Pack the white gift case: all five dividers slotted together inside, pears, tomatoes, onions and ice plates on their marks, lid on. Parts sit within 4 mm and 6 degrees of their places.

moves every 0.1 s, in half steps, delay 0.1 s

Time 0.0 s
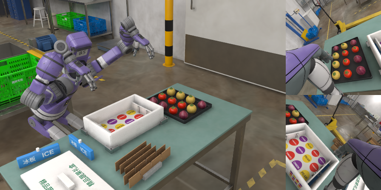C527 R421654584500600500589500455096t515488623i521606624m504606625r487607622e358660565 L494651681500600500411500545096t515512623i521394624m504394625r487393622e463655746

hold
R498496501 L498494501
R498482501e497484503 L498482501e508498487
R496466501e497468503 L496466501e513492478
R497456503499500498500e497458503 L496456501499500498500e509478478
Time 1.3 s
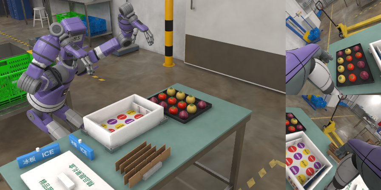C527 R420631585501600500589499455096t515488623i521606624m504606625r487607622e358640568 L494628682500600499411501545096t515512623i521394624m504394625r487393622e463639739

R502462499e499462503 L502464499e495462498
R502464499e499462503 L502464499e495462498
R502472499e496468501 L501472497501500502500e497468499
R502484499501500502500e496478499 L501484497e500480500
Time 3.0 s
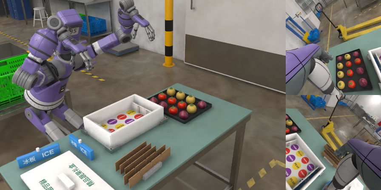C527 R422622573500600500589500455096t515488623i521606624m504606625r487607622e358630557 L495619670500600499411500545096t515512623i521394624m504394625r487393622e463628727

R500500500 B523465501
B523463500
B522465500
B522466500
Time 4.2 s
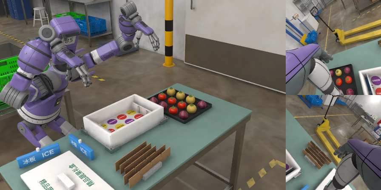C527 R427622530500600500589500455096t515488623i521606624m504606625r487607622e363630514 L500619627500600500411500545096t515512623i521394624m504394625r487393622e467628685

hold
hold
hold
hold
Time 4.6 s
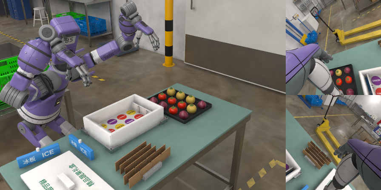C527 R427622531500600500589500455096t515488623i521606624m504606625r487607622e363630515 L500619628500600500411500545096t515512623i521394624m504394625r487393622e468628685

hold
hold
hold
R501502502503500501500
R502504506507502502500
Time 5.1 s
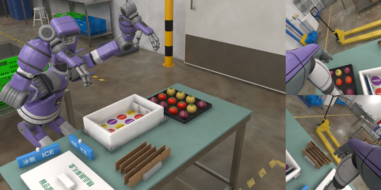C527 R427622530500600500589500455096t515488623i521606624m504606625r487607622e363630514 L500619628500600500411500545096t515512623i521394624m504394625r487393622e468628685

R505506507511502502500
R505508509514504503500e498498501
R505510513518506504500e498496501
R504508518524506506500e503498501
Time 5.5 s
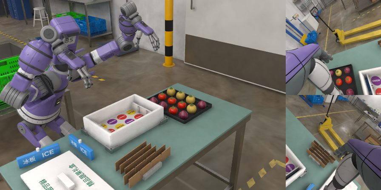C527 R428624533498600509588506453096t515488623i521606624m504606625r487607622e364630515 L500619628500600500411500545096t515512623i521394624m504394625r487393622e468628685

R507510519528508507500e503500501
R508510523532510507500e503498501
R509510524536512510500e503498501
R508508527539516514500e503498501
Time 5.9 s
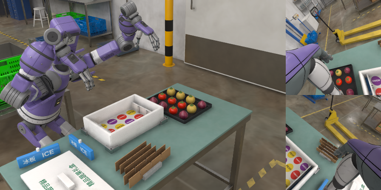C527 R429626537494596528585520451096t515488623i521606624m504606625r487607622e364629515 L500619628500600500411500545096t515512623i521394624m504394625r487393622e468628685

R508504529544518516500e507498502
R509500531549520518500e507498502
R510498528550524520500e503500501
R510492526553526523500e503498501
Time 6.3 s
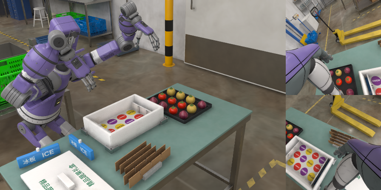C527 R430626546489577563572550452096t515488623i521606624m504606625r487607622e365629515 L500619628500600500411500545096t515512623i521394624m504394625r487393622e468628685

R510484526556528526500e503498501
R513478523560530531500e507498502
R515470518562532535500e507498502
R517464511563532539500e507498502
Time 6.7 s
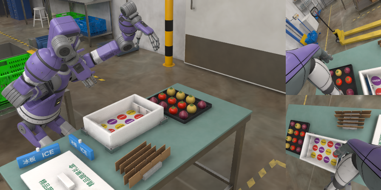C527 R433621552492541591548581467096t515488623i521606624m504606625r487607622e366629515 L500619628500600500411500545096t515512623i521394624m504394625r487393622e468629685

R518456504564534543500e507496502
R521450494566534546500e507498502
R524444485569532549500e507496502
R526440471570530553500e508496504
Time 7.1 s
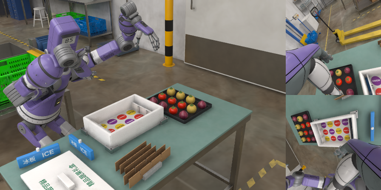C527 R438610553509499600517598499096t515488623i521606624m504606625r487607622e367628516 L500619628500600500411500545096t515512623i521394624m504394625r487393622e468628685

R526436461571528555500e506496504
R527432450576526558500e503500501
R529428440579526559500e500502500
R533434439579526561500e494502496
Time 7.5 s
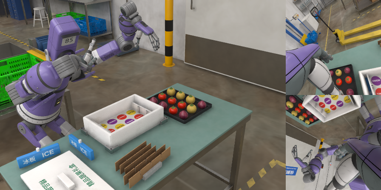C527 R446593542543455578479579557096t515488623i521606624m504606625r487607622e369627517 L500619628500600500411500545096t515512623i521394624m504394625r487393622e468628685

R540438445578524563500
R543446455577522561500
R543454459580520562500
R538464459582516562500
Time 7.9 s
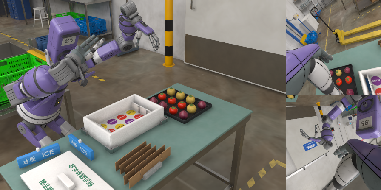C527 R456579529578450537468520593096t515488623i521606624m504606625r487607622e367628516 L500619628500600500411500545096t515512623i521394624m504394625r487393622e468628685

R534470458585510559500e473514491
R529476456591506557500e475516490
R522482454596502554500e471514491
R516490456601498549500e470510494
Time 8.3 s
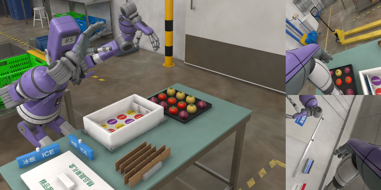C527 R464574519597477507482447583096t515488623i521606624m504606625r487607622e362630514 L500619628500600500411500545096t515512623i521394624m504394625r487393622e468628685

R510496456600498542500e472514493
R505504456603496537500e474516492
R501510455605496530500e475514494
R502516459598500524500
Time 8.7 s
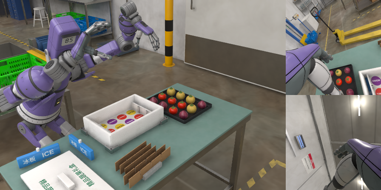C527 R466575508600506503505402521096t515488623i521606624m504606625r487607622e356632513 L500619628500600500411500545096t515512623i521394624m504394625r487393622e468628685

R510520469580510520500
R529522492538526522500
R548520515489534527500e534484507
R553512530457532528500e546480509
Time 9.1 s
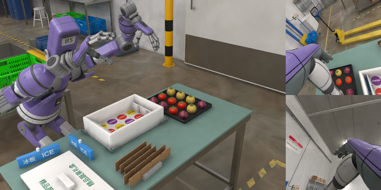C527 R471581503598522497521405476096t515488623i521606624m504606625r487607622e355633512 L500619627500600500411500545096t515512623i521394624m504394625r487393622e468628685

R548512532446526528500e546484509
R543512531446520528500e546486511
R540514534444518529500e543488512
R539514537446516528500e539488514
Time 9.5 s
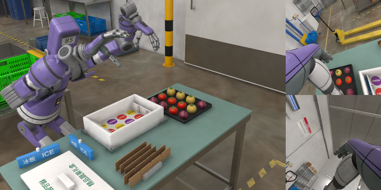C527 R481584509588535468539408507096t515488623i521606624m504606625r487607622e364630515 L500619628500600500411500545096t515512623i521394624m504394625r487393622e468628685

R534514536448512527500e541492513
R531516538448510527500e541494513
R529520534451508528500e537494514
R527524533456506531500e538492516
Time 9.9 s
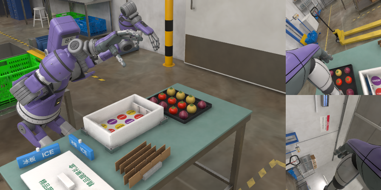C527 R487588516577535447558427536096t515488623i521606624m504606625r487607622e374628518 L500619628500600500411500545096t515512623i521394624m504394625r487393622e468628685

R521538522469508539500e538492518
R506550506498512541500e531492516
R488558485528518537500
R473558473548526532500
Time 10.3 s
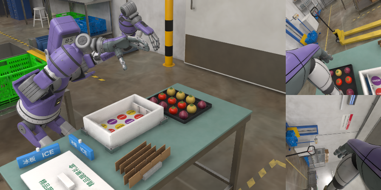C527 R490597519562547437578451539096t515488623i521606624m504606625r487607622e381626521 L500619628500600500411500545096t515512623i521394624m504394625r487393622e468628685

R466556470556532525500
R461550476556534520500
R458544479556534518500
R458538485551534518500
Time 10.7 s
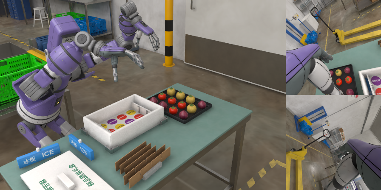C527 R483609514540576449590457506096t515488623i521606624m504606625r487607622e382625522 L500619628500600500411500545096t515512623i521394624m504394625r487393622e468628685

R461534491546532515500
R462528495541530513500e497490503
R462524495534528513500e492488503
R467520497527524511500
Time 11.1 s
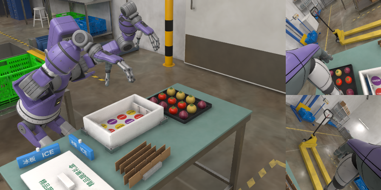C527 R472618513519595475591474468096t515488623i521606624m504606625r487607622e382623523 L500619628500600500411500545096t515512623i521394624m504394625r487393622e468628685

R470516500525522510500
R477512500522520509500
R479510501518516508500
R484508502513512506500
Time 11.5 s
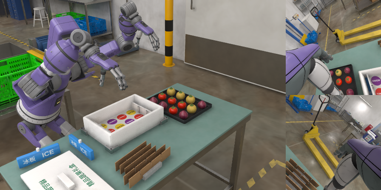C527 R466621513510599489586486451096t515488623i521606624m504606625r487607622e381622523 L500619628500600500411500545096t515512623i521394624m504394625r487393622e468628685

R489504500508508504500
R494502500505506502500
hold
hold
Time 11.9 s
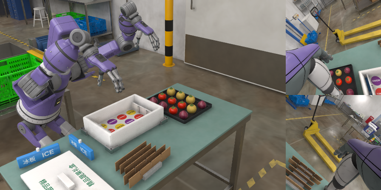C527 R463622514506600496583493444096t515488623i521606624m504606625r487607622e381622523 L500619628500600500411500545096t515512623i521394624m504394625r487393622e468628685

R512518493t500501500i500499500m500499500r500499500 L502512518e498506524
R527538486500502500500t500506501i500494501m500493500r500493500 L505524537e493512551
R543556482497504499500t500511501i500489501m500488500r500488500 L510538556e487518575
R550566480497506497500t500515501i500486501m500488500r500488500 L510544569e486530579
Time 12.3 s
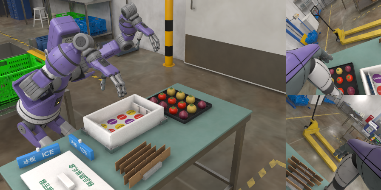C527 R467628512506600496582493443094t515492624i521601625m504602625r488602622e382624523 L501623633500600500411500545096t515512623i521394624m504394625r487393622e467630691

R554576474499506496500t500513500i500488500m500488500r500488500 L511548577e486540578
R557580471499506496500t500512500i500489500m500488500r500488500 L512554579
R558578473497506497500t500513500i500489500m500488500r500488500 L512554579
R556582473497506497500t500513500i500489500m500488500r500488500 L511552583
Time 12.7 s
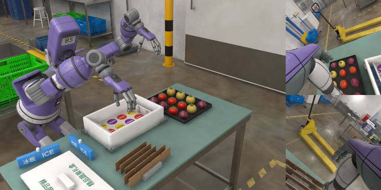C527 R479644506508600494579490440061t515509624i521584626m504585625r488585622e387631522 L503634649500600500411500545096t515512623i521394624m504394625r487393622e463638707

R553584476497506497500t500510500i500488500m500488500r500488500 L512550579
R549586476t500509500i500488500m500488500r500488500e530534506 L511546571
R546588479499504498500t500509500i500487500m500488500r500488500e526534508 L508540559
R540592481499504496500t500510500i500494500m500489500r500493500e525540504 L506532551
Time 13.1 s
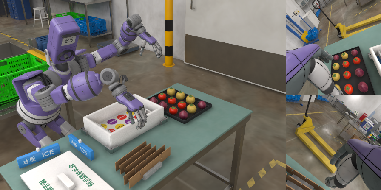C527 R490662501508599492577489437032t515522625i521569626m504570625r488570622e395639523 L505645666500600499411500545096t515512623i521394624m504394625r487393622e456647722

R533592486499504496500t500509500i500494500m500495500r500494500e520542501 L505524538
R527598486t500504500m500497500e516542503 L503518526
R522592490497502499500t500501499i500497499 L502508512
R514590493t500506498i500495498m500497499
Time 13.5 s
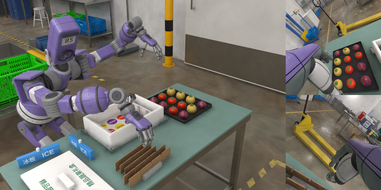C527 R497683498510599491575487435016t515531625i521562626m504562626r488562622e399648524 L506649673500600499411500545096t515512623i521394624m504394625r487393622e451650728

R507582495t500501500i500500499m500499500
R503566497i500501501 L500500500
R502548499i500502501m500501500
R500534500
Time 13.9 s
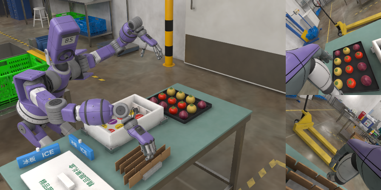C527 R499699497510599491575487435013t515533624i521561625m504561625r488562622e401656524 L506649673500600500411500545096t515512623i521394624m504394625r487393622e450650729

R500518500
hold
hold
hold
R500512500
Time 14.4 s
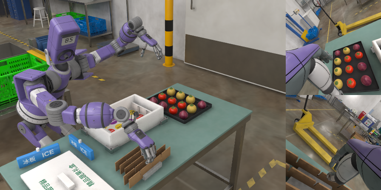C527 R499702497510599491575486435014t515532624i521561625m504561625r488562622e401658524 L506649673500600500411500545096t515512623i521394624m504394625r487393622e450650729

R500524500501502497500
R500532500
R500532500
R500528500
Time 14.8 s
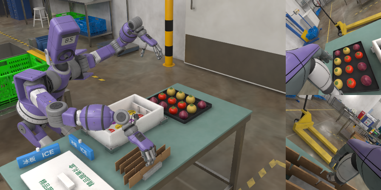C527 R499707497511599491574486434014t515532624i521561625m504561625r488562622e400661524 L506649673500600500411500545096t515512623i521394624m504394625r487393622e450650729

R500518500
R500510500
hold
hold
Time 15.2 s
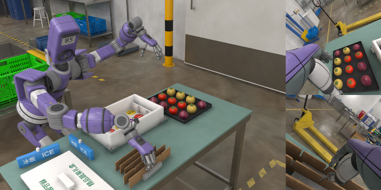C527 R499711497511599491574486434014t515532624i521561625m504561625r488562622e400663524 L506649673500600500411500545096t515512623i521394624m504394625r487393622e450650729

R500500500
Rt500503500i500498500m500498500r500497500
Rt500505500i500495500m500495500r500495500
Rt500505500r500494500
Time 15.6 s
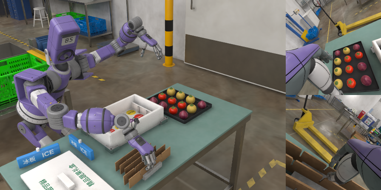C527 R499711497511599491574486434011t515534624i521560625m504560625r488560622e400663524 L506649673500600500411500545096t515512623i521394624m504394625r487393622e450650729

Rt500504500i500495500m500495500r500494500
Rt500504500i500495500m500495500r500494500
Rt500504500i500495500m500495500
Rt500506498i500497499m500499499r500498499
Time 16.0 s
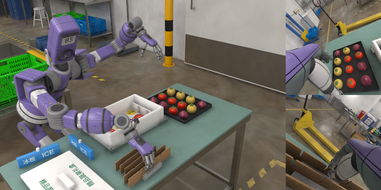C527 R499711497511599491574486434001t515538625i521554626m504554626r487553622e400663524 L506649673500600500411500545096t515512623i521394624m504394625r487393622e450650729

Rt502519492i499491495m500497497r501496498
Rt504531485i499485492m501493496r501495498
Rt504533482i499482491m501491495r501494497
Rt504532483
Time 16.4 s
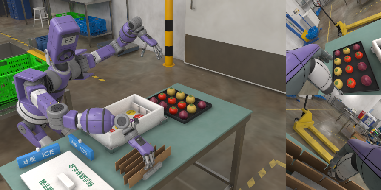C527 R499711497511599491574486435000t515540624i522553625m504553625r488553622e400663524 L506649673500600500411500545096t515512623i521394624m504394625r487393622e450650729

Ri497482491
R500496500i501481491
R500476500e499482498
R500450500e501470497
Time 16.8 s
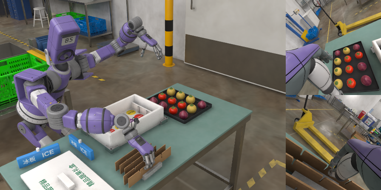C527 R499710497511599491574486435000t515541624i521553625m505553624r487553622e400663524 L506649673500600500411500545096t515512623i521394624m504394625r487393622e450650729

R498424505e497462497
R493414517e490460495
R485426548r500498499e481464490
R477450577500498500500e473474484
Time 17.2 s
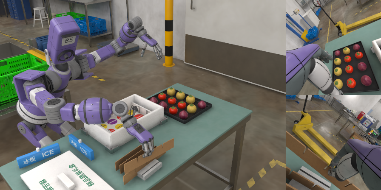C527 R498694500511599491574486434000t516541624i520554625m505552624r488550620e399655523 L506649673500600500411500545096t515512623i521394624m504394625r487393622e450650729

R469470592e476478485
R468484599499498503500
R467488603
R467492601501498502500
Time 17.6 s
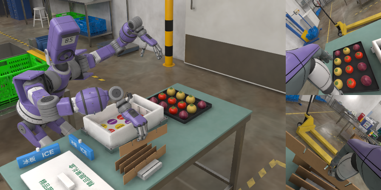C527 R492688519511599490575485436000t516541624i520554625m505552624r487551621e394650521 L506649673500600500411500545096t515512623i521394624m504394625r487393622e450650729

R465490604
R467490601501498502500
R467488601e517480513
R467488603501498502500
